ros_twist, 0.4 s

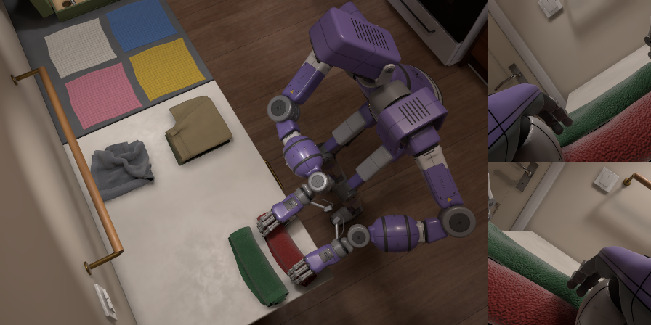R 541 207 837, 49 7 -87, 87 6 50, 74, tips 15 3 125, 21 93 126, 4 92 126, -12 92 122. L 530 371 837, 50 0 -87, -87 -6 -50, 74, tips 15 -3 125, 21 -93 126, 4 -91 126, -13 -88 123. Base. Camera 862 623 2415, -20 -39 -90, -89 46 0

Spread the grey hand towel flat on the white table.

right_twist: {linear: {x: -0.001, y: -0.002, z: 0.006}, angular: {x: -0.01, y: 0.14, z: 0.00}}
right_gripper: {position: 0.082}
right_thumb: {thumb_x: 0.000, thumb_y: -0.006, thumb_z: -0.002}
right_index: {index_x: 0.000, index_y: 0.000, index_z: 0.000}
right_middle: {middle_x: 0.000, middle_y: 0.003, middle_z: -0.001}
right_ring: {ring_x: 0.000, ring_y: 0.000, ring_z: 0.000}
left_twist: {linear: {x: 0.000, y: 0.000, z: 0.007}, angular: {x: -0.02, y: 0.14, z: 0.00}}
left_gripper: {position: 0.081}
left_thumb: {thumb_x: -0.003, thumb_y: 0.001, thumb_z: 0.000}
left_index: {index_x: 0.000, index_y: 0.000, index_z: 0.000}
left_middle: {middle_x: 0.000, middle_y: 0.000, middle_z: 0.000}
left_ring: {ring_x: 0.000, ring_y: -0.015, ring_z: -0.004}
cmd_vel: {linear: {x: 0.000, y: 0.000}, angular: {z: 0.000}}
